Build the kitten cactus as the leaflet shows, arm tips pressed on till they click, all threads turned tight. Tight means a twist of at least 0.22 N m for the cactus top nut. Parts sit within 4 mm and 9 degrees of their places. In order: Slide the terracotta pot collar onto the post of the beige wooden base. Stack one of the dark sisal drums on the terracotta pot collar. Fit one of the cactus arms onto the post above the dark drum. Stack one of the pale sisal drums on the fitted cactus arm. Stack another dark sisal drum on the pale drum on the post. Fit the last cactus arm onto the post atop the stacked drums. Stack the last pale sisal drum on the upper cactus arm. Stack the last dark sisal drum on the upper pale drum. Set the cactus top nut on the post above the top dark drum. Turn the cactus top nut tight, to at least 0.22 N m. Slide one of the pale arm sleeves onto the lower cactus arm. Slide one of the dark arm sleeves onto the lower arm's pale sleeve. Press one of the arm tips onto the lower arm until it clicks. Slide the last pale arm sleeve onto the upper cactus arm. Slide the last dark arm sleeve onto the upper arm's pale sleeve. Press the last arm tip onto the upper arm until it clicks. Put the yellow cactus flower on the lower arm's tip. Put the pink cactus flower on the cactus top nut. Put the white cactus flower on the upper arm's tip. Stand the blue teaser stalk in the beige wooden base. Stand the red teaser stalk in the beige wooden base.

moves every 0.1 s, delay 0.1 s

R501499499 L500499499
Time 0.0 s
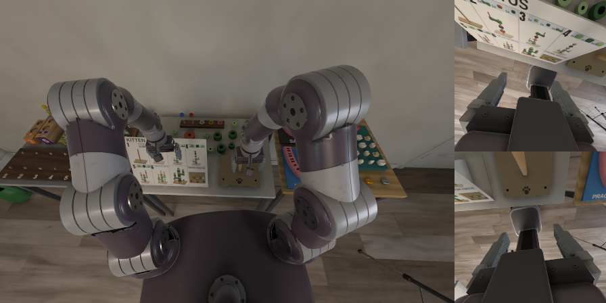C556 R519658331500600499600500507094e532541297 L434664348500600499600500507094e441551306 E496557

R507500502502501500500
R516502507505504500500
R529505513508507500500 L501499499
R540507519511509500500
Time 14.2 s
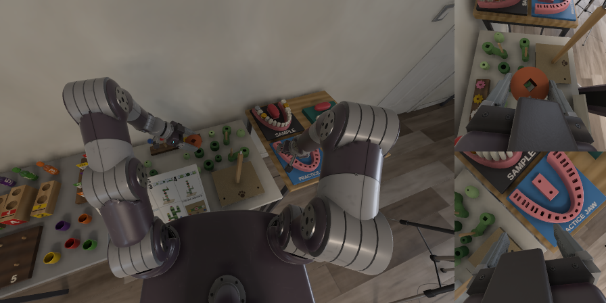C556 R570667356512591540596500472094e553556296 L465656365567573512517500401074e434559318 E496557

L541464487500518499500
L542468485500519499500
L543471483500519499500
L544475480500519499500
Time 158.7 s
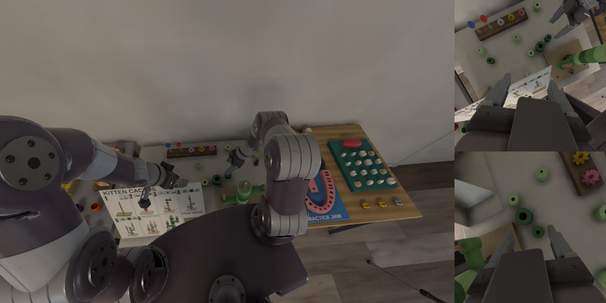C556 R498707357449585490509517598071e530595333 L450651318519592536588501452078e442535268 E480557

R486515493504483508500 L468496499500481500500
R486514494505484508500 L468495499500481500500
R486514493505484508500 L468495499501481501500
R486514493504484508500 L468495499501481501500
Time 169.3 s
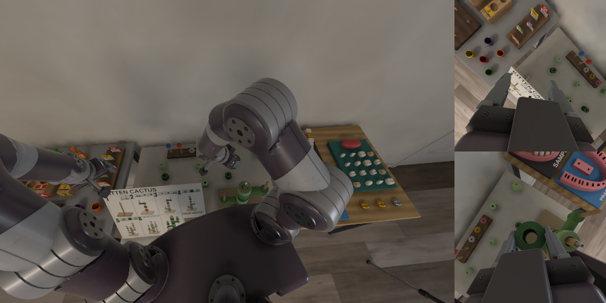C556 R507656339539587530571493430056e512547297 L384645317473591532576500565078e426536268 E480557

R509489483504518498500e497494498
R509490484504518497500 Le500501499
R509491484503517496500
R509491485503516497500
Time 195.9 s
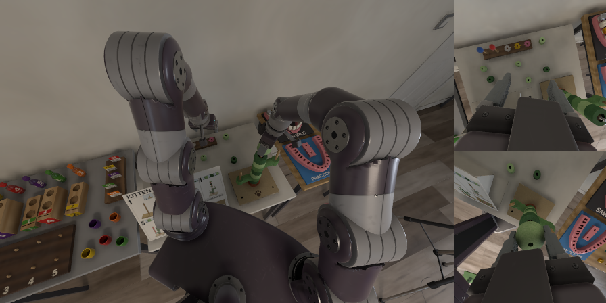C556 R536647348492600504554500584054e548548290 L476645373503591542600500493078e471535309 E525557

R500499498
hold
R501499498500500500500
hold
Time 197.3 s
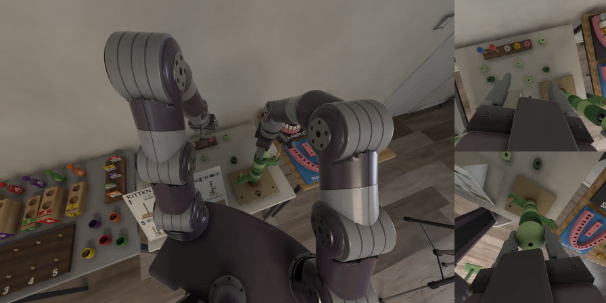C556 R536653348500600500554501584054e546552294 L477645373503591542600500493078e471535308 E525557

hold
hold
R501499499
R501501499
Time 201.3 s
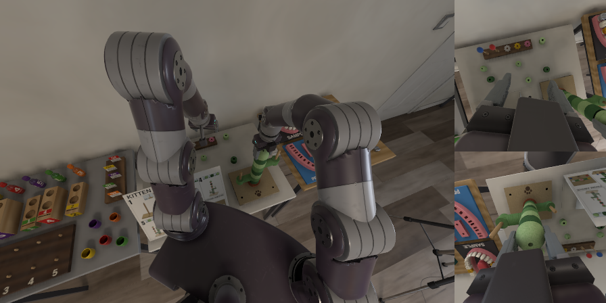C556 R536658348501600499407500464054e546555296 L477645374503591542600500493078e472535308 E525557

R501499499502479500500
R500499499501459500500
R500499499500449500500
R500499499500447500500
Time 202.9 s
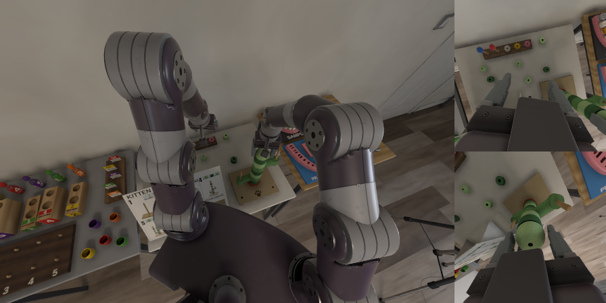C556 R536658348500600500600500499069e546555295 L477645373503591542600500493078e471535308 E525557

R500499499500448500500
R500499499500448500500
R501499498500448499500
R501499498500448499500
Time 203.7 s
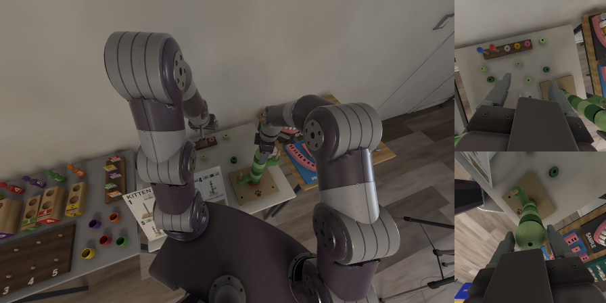C556 R536658348500600499502501600069e546555295 L477645373503591542600500493078e471535308 E525557

R501499498500448499500
R501499498500447499500
R500499499501448500500
R500499499501448500500
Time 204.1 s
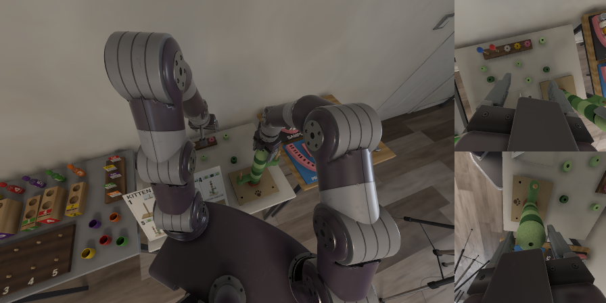C556 R536658348500600499430501572069e546555295 L477645373503591542600500493078e471535308 E525557

R501499499500449500500
R501499499500452500500
R500499499501470500500
R500499499501489500500
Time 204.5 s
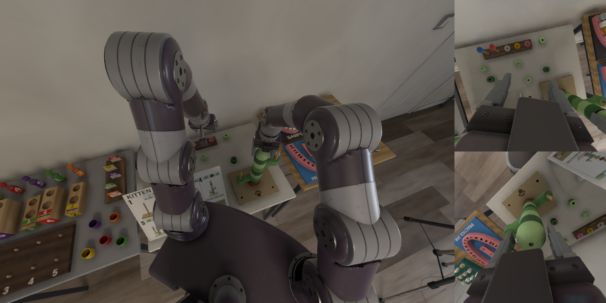C556 R536658348500600499400500509069e546555295 L477645373503591542600500493078e471535308 E525557

hold
hold
R501499498500500500483
hold
hold
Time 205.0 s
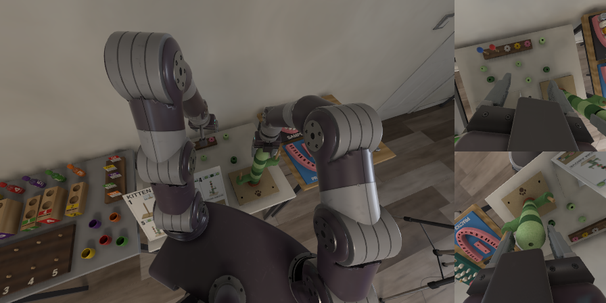C556 R536658348500600500400500504065e546555295 L477645373503591542600500493078e471535308 E525557

R501499499
hold
hold
R501499499500522500500
R501499499500544500500
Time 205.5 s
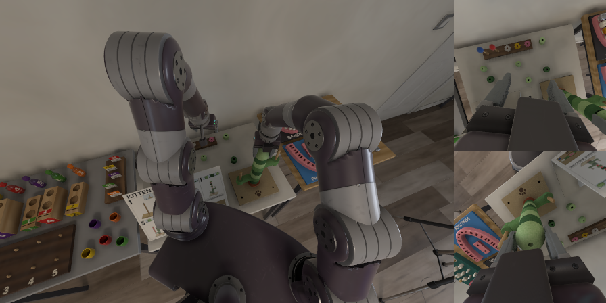C556 R536658348500600500400500508057e546555295 L477645374503591542600500493078e472535308 E525557

R501499499500552500500
R501499499500551501500
R501499499500551501500
R501499499500552501500
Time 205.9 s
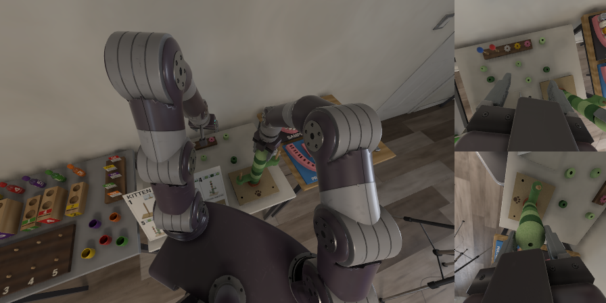C556 R536658348501600499434501575057e546555295 L477645374503591542600500493078e472535309 E525557

R501499499500552501500
R501499499500551501500
R501499499501552501500
R501499499501552501500
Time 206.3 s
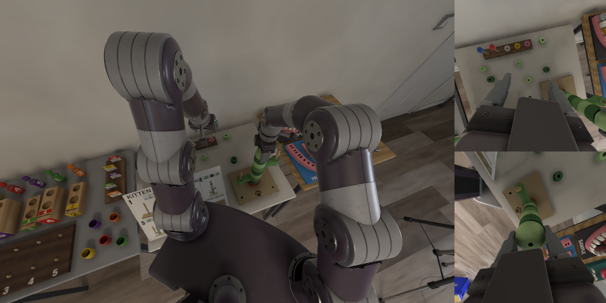C556 R536658348500600499506501600057e546556295 L477645374503591542600500493078e472535309 E525557

R501499499501552501500
R501499499501553501500
R501499499500552501500
R501499499500551500500
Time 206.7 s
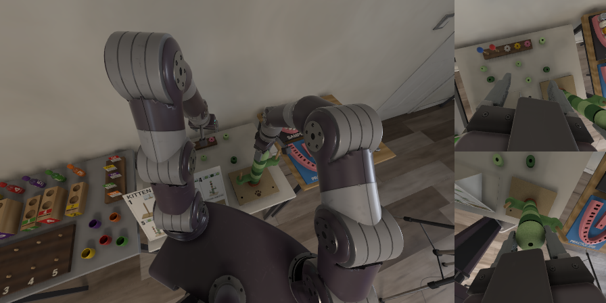C556 R536658348500600500575501566057e546556295 L477645373503591542600500493078e472535308 E525557

R501499499500552500500
R501499499500552501500
R501499499500552501500
R501499499500552501500
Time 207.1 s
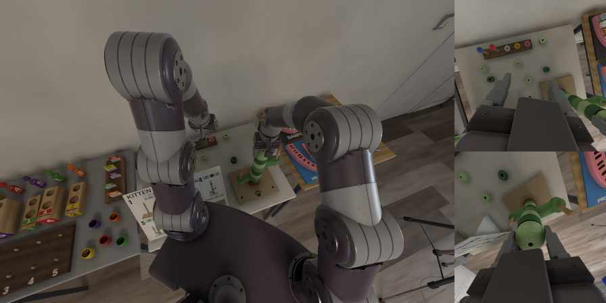C556 R536658348500600500600500494057e546556295 L477645374503591542600500493078e472536309 E525557

R501499499501551501500
R501499499501552501500e500498501
R501499499501552501500
R501499499501551501500
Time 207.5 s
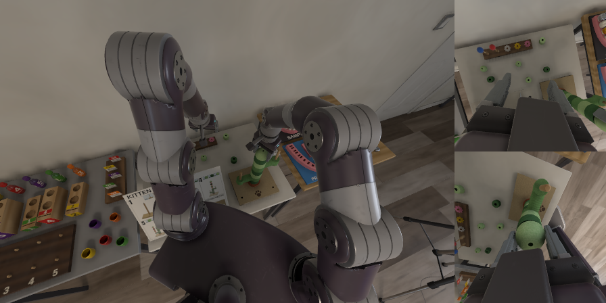C556 R536658348501600500567499425057e546556295 L477645374503591542600500493078e472536309 E525557

R501499499501551501500
R501499499501552501500
R501499499501552501500
R501499499501552501500
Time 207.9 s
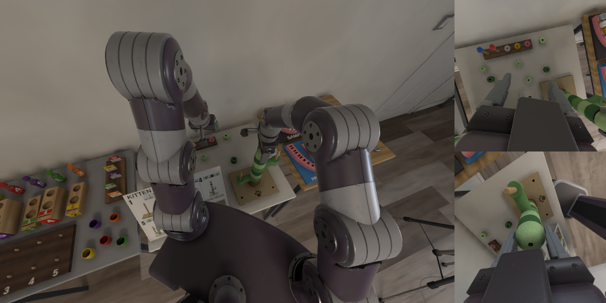C556 R536659348501600499495499400057e546556295 L477645373503591542600500493078e472536309 E525557

R501499499501552501500
R501499499501552500500
R501499499501552500500
R501499499501548500500
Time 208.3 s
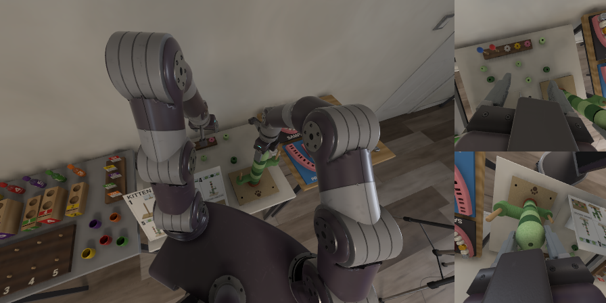C556 R536659348500600499426500433057e546556295 L477645373503591542600500493078e472536309 E525557

R501499499501530500500
hold
hold
hold
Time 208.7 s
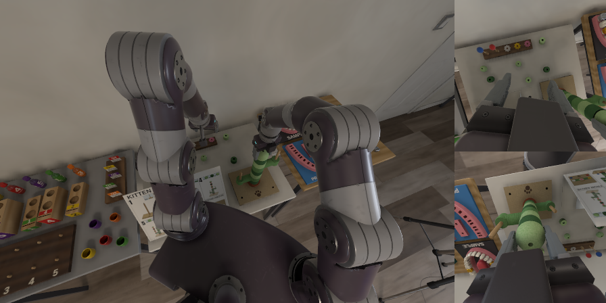C556 R536659348500600499407500464057e546556295 L477645373503591542600500493078e472536309 E525557

R501499499501500500512
hold
hold
hold
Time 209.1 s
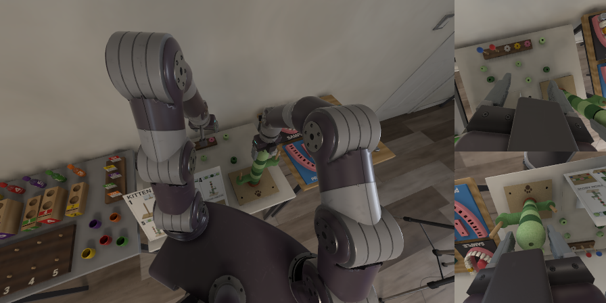C556 R536659348500600500407500464069e545556295 L477645373503591542600500493078e471536309 E525557

R500499498500488500500
R500499498500467499500
R501499499500453499500
R501499499500449500500
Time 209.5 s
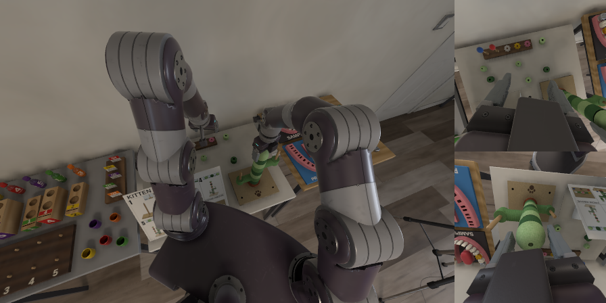C556 R536659348501600500423501436069e545556295 L477645373503591542600500493078e471536309 E525557

R501499499500449500500
R500499499500448500500
R500499498500448500500
R500499498501448500500
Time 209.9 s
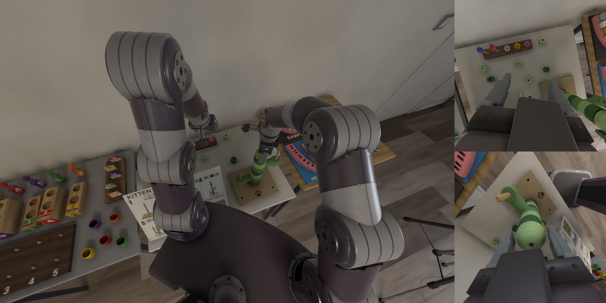C556 R536659348500600500490500400069e545556295 L477645373503591542600500493078e471536309 E525557

R501499499501448500500
R501499499500448499500
R501499499500448499500
R500499499500448500500
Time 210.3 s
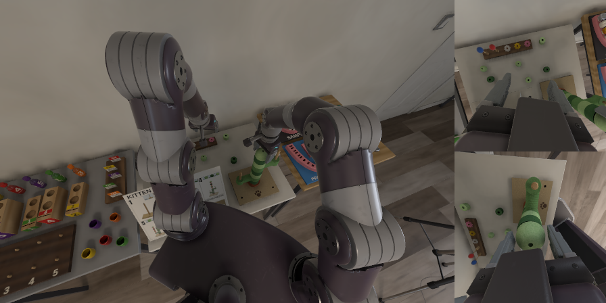C556 R536659348500600500563500423069e546556295 L477645373503591542600500493078e471536309 E525557

R500499498500449500500
R501499498500448499500
R501499498500447499500
R500499499500449500500
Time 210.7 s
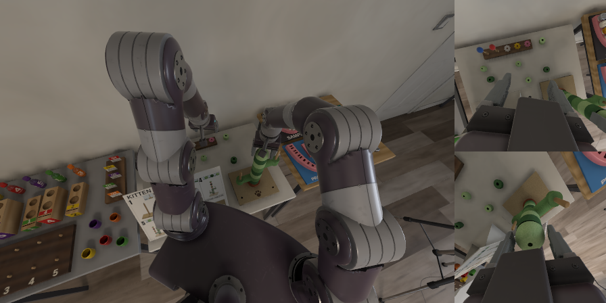C556 R536658348500600500599500490069e546556295 L477645373503591542600500493078e471536309 E525557

R500500499500449500500
R501500498500448500500
R501499498501448499500
R501499499501449499500
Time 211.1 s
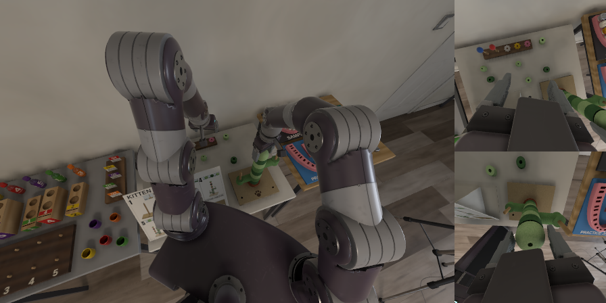C556 R536659348499600500578501563069e546556295 L477645373503591542600500493078e471536309 E525557

R500499499500448500500
R500499498500448500500
R501499499500449499500
R501499499500449499500
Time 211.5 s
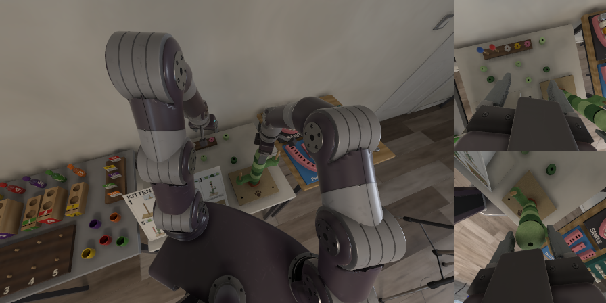C556 R536659348500600499511501599069e546556295 L477645373503591542600500493078e471536309 E525557

R500499499501448500500
R500499498501448500500
R501499498500449500500
R501499499500448499500
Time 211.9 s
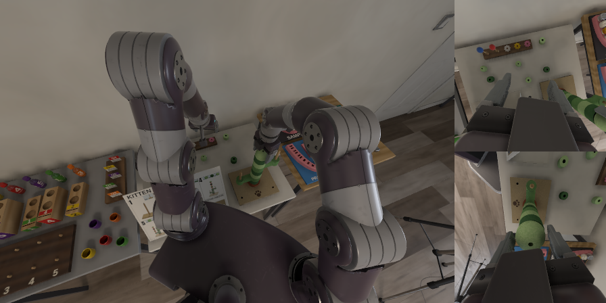C556 R536659348500600499438500579069e546556295 L477645373503591542600500493078e471536309 E525557

R500499499501448500500
R500499499500448500500
R501499499500459500500
R501499499500480500500
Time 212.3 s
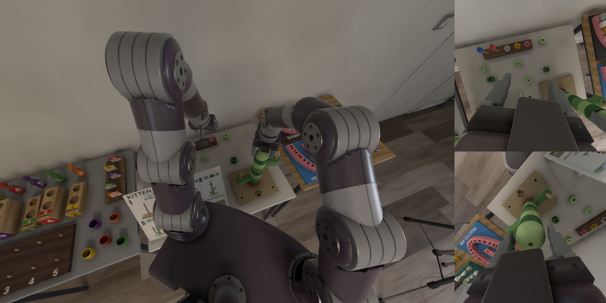C556 R536659348500600499401501514069e546556295 L477645373503591542600500493078e471536309 E525557

hold
hold
R500499498501501500484
hold
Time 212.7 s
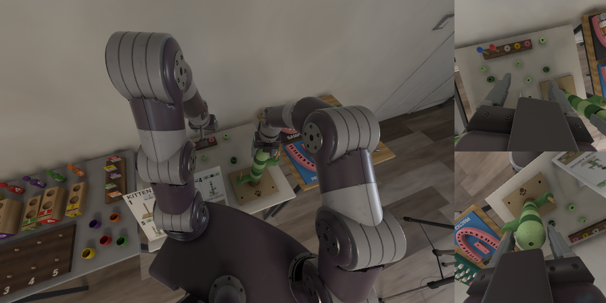C556 R536658348500600499400500504066e546557295 L477645373503591542600500493078e471536309 E525557

hold
hold
R501499498500500500495
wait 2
R501500498500522500500
R501500498500543500500
R501500498500551501500
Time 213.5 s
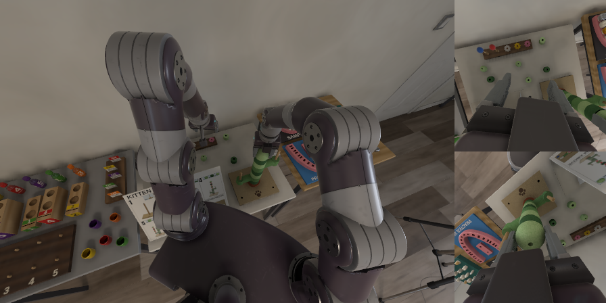C556 R536658348500600500402500517057e546556295 L477645373503591542600500493078e472536309 E525557

R501500498500552501500
R501500498500552501500
R501499499500552501500
R500499499500551501500
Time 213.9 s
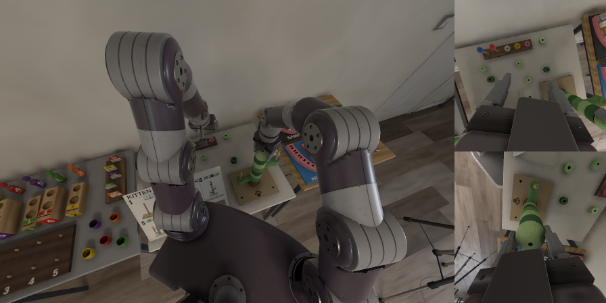C556 R537659348501600499442501581057e546557295 L477645373503591542600500493078e472536309 E525557

R500500499500551501500
R500500499501552501500
R500500499501552501500
R500500499501552501500
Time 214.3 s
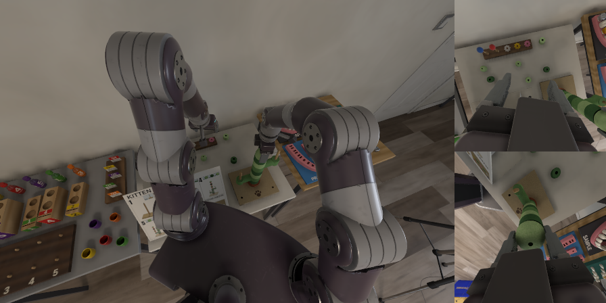C556 R536659348500600499515501599057e545557295 L477645374503591542600500493078e471536309 E525557

R500500499501551501500
R500499499501551501500
R501499499500552501500
R501499500500552501500
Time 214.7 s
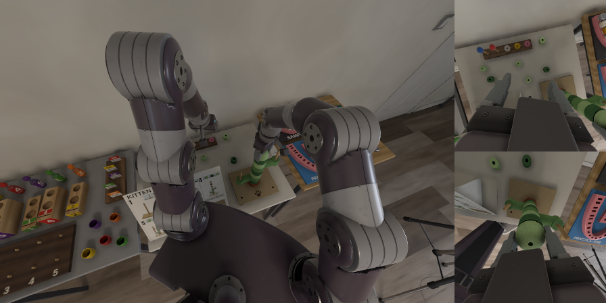C556 R536659348500600500581500559057e546557295 L477645374503591542600500493078e471536309 E525557

R501499500500552501500
R501499500501552501500
R501499500501551501500
R501500500501552501500
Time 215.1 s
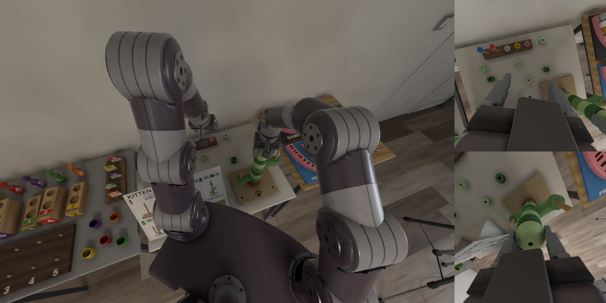C556 R536659348500600500599500485057e546557295 L477645374503591542600500493078e472536309 E525557

R501500500501552501500
R501500500501552501500
R501500500501552501500
R501500500501551501500
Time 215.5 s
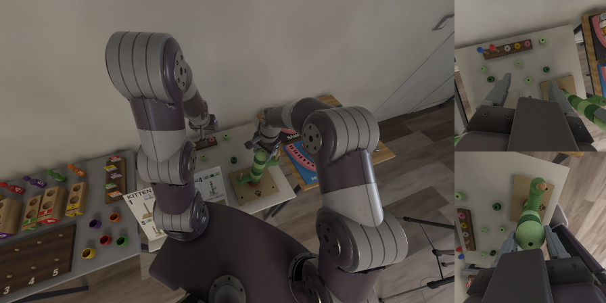C556 R536659348501600499559499420057e546557295 L477645374503591542600500493078e472536309 E525557

R502499499501551501500
R502499499502552501500
R502499499501552500500
R502500499501552500500
